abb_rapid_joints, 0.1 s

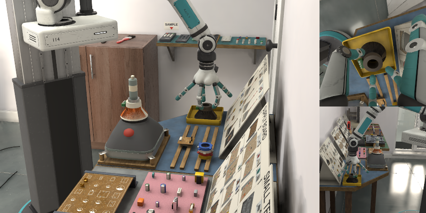R joints -53 63 84 0 33 81, 410 473 69, 0 0 -100, 88 -47 0, 71, tips 0 -44 147, 112 -36 130, 26 35 147, -25 35 147, -112 -37 130. Torso joints 809. Base. Camera 1675 -618 710, -77 52 -37, 57 82 -2
MoveAbsJ [-53.4,63.0,83.9,-0.1,33.0,81.5], vmax, fine, tool0;
g_MoveTo 71.0;
Set_thumb [0.0,-43.9,146.7];
Set_index [112.3,-36.1,129.7];
Set_middle [25.6,34.8,146.5];
Set_ring [-25.5,35.2,146.7];
Set_little [-112.3,-36.7,129.6];
Set_torso [809.4];
Set_base [0.0,0.0,0.0];

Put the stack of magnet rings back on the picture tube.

MoveAbsJ [-52.8,59.0,86.5,0.6,34.3,79.8], vmax, fine, tool0;
g_MoveTo 71.6;
Set_thumb [0.0,-44.3,146.7];
Set_index [112.6,-36.9,129.4];
Set_middle [26.1,35.1,146.4];
Set_ring [-25.7,35.7,146.7];
Set_little [-113.4,-36.9,128.8];
Set_base [0.0,0.1,0.0];
